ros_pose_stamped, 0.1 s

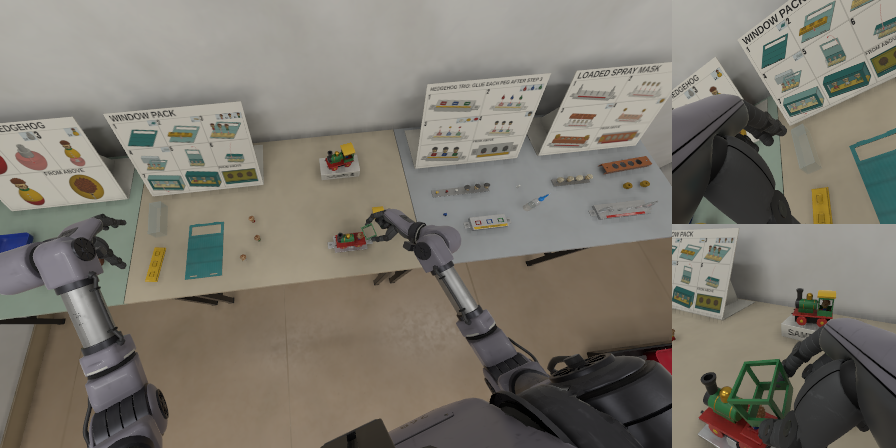R 428 -229 113, 14 60 -79, 99 -9 11, 21, tips 16 21 124, 22 69 125, 5 45 63, -12 43 55, -28 41 51. L 592 424 251, 0 0 -100, -100 0 0, 96, tips 15 12 123, 26 -106 124, 5 -106 125, -16 -106 122, -40 -102 103. Base. Camera 212 -20 882, 34 -13 -93, -36 -93 0
right_pose: {position: {x: 0.4284, y: -0.2285, z: 0.1134}, orientation: {x: -0.686, y: -0.651, z: -0.271, w: 0.179}}
right_gripper: {position: 0.0207}
right_thumb: {thumb_x: 0.0163, thumb_y: 0.0211, thumb_z: 0.1242}
right_index: {index_x: 0.0224, index_y: 0.0687, index_z: 0.1250}
right_middle: {middle_x: 0.0050, middle_y: 0.0449, middle_z: 0.0626}
right_ring: {ring_x: -0.0118, ring_y: 0.0431, ring_z: 0.0554}
right_little: {little_x: -0.0278, little_y: 0.0406, little_z: 0.0510}
left_pose: {position: {x: 0.5920, y: 0.4241, z: 0.2505}, orientation: {x: 0.709, y: -0.705, z: 0.002, w: 0.001}}
left_gripper: {position: 0.0960}
left_thumb: {thumb_x: 0.0148, thumb_y: 0.0121, thumb_z: 0.1228}
left_index: {index_x: 0.0260, index_y: -0.1060, index_z: 0.1242}
left_middle: {middle_x: 0.0050, middle_y: -0.1063, middle_z: 0.1251}
left_ring: {ring_x: -0.0161, ring_y: -0.1061, ring_z: 0.1220}
left_little: {little_x: -0.0398, little_y: -0.1023, little_z: 0.1030}
base: {forward: 0.0000, left: 0.0000, turn_left: 0.000}

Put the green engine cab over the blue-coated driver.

right_pose: {position: {x: 0.4315, y: -0.2163, z: 0.1103}, orientation: {x: -0.731, y: -0.563, z: -0.305, w: 0.237}}
right_gripper: {position: 0.0054}
right_thumb: {thumb_x: 0.0215, thumb_y: 0.0567, thumb_z: 0.1119}
right_index: {index_x: 0.0200, index_y: 0.0372, index_z: 0.1117}
right_middle: {middle_x: 0.0050, middle_y: 0.0441, middle_z: 0.0631}
right_ring: {ring_x: -0.0116, ring_y: 0.0425, ring_z: 0.0557}
right_little: {little_x: -0.0276, little_y: 0.0407, little_z: 0.0510}
left_pose: {position: {x: 0.5918, y: 0.4242, z: 0.2505}, orientation: {x: 0.709, y: -0.705, z: 0.002, w: 0.001}}
left_thumb: {thumb_x: 0.0149, thumb_y: 0.0123, thumb_z: 0.1228}
left_index: {index_x: 0.0264, index_y: -0.1060, index_z: 0.1244}
left_middle: {middle_x: 0.0050, middle_y: -0.1065, middle_z: 0.1248}
left_ring: {ring_x: -0.0164, ring_y: -0.1054, ring_z: 0.1220}
left_little: {little_x: -0.0400, little_y: -0.1022, little_z: 0.1031}
base: {forward: 0.0000, left: 0.0001, turn_left: 0.000}
